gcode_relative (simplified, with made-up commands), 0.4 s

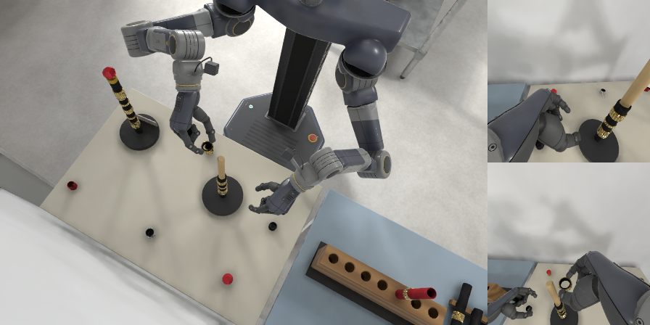R 529 -38 371, 11 64 -76, 98 -18 0, 14, tips 16 27 124, 15 68 125, 6 44 66, -10 42 59, -22 41 53. L 534 124 170, 10 -64 -77, -99 -15 0, 27, tips 15 -18 125, 15 -76 125, 6 -44 74, -10 -40 65, -21 -39 58. Base. Camera 819 193 1202, -33 -14 -93, -49 87 4

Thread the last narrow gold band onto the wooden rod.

T1 G91 G1 X0.0 Y0.0 Z0.0 A0.0 B0.0 C0.0 S0.0
T2 G91 G1 X-2.9 Y68.2 Z-69.3 A-0.4 B-0.1 C6.5 S27.2
